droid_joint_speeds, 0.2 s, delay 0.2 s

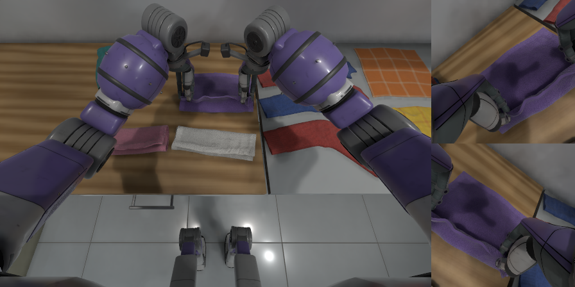R joints 74 23 -49 91 40 -98 47, 512 -87 811, -44 2 -90, 90 -3 -44, 1, tips 16 40 123, 21 57 125, 4 56 124, -13 53 121. L joints 68 15 -37 88 30 -103 34, 520 87 811, -44 1 -90, -89 4 45, 0, tips 17 -42 123, 21 -58 125, 3 -56 124, -13 -52 122. Torso joints 406. Base. Head 0 66. Camera 154 0 1263, 41 0 -91, 0 -100 0

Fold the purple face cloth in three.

[0.17, -0.17, 0.02, -0.52, 0.14, -0.04, -0.18, 1.00, 0.000, 0.000, 0.000, 0.000, 0.000, 0.000, 0.000, 0.000, 0.000, 0.000, 0.000, 0.000, 0.32, -0.06, -0.21, -0.58, 0.30, 0.10, -0.10, 1.00, 0.000, 0.000, 0.000, 0.000, 0.000, 0.000, 0.000, 0.000, 0.000, 0.000, 0.000, 0.000, -0.006, 0.000, 0.000, 0.00, 0.00, 0.00]
